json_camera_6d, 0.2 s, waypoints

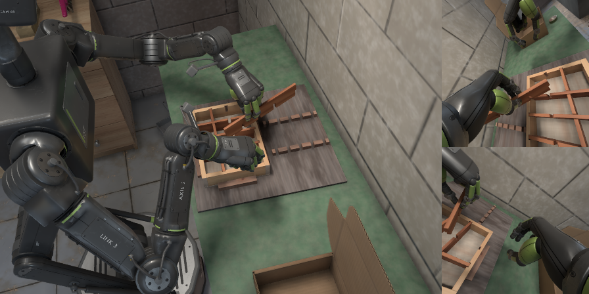R 59 39 1045, 23 50 83, 95 -29 -9, 26, tips 15 26 124, 24 67 125, 6 68 125, -10 41 65, -21 39 59. L 78 -92 1171, 23 65 73, -54 -54 65, 2, tips 15 -37 124, 24 -53 125, 5 -54 125, -10 -42 56, -22 -42 51. Base. Camera 1021, -10 -62 -78
{"right": {"position": [0.059, 0.039, 1.045], "rotation": [-0.191, -0.817, 0.543, 0.954, -0.285, -0.093], "gripper": 0.026, "thumb": [0.015, 0.026, 0.124], "index": [0.024, 0.067, 0.125], "middle": [0.006, 0.068, 0.125], "ring": [-0.010, 0.041, 0.065], "little": [-0.021, 0.039, 0.059]}, "left": {"position": [0.078, -0.092, 1.171], "rotation": [-0.811, 0.540, -0.226, -0.540, -0.540, 0.645], "gripper": 0.002, "thumb": [0.015, -0.037, 0.124], "index": [0.024, -0.053, 0.125], "middle": [0.005, -0.054, 0.125], "ring": [-0.010, -0.042, 0.056], "little": [-0.022, -0.042, 0.051]}, "base": [0.000, 0.000, 0.000]}

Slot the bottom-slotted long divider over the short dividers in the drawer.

{"right": {"position": [0.057, 0.028, 1.054], "rotation": [-0.192, -0.818, 0.543, 0.954, -0.286, -0.093], "gripper": 0.026, "thumb": [0.015, 0.026, 0.124], "index": [0.024, 0.068, 0.125], "middle": [0.006, 0.068, 0.125], "ring": [-0.010, 0.041, 0.065], "little": [-0.021, 0.039, 0.059]}, "left": {"position": [0.060, -0.097, 1.179], "rotation": [-0.934, 0.351, -0.072, -0.297, -0.647, 0.702], "gripper": 0.000, "thumb": [0.017, -0.059, 0.115], "index": [0.021, -0.041, 0.120], "middle": [0.005, -0.044, 0.119], "ring": [-0.010, -0.042, 0.057], "little": [-0.021, -0.041, 0.051]}, "base": [0.000, 0.000, 0.000]}
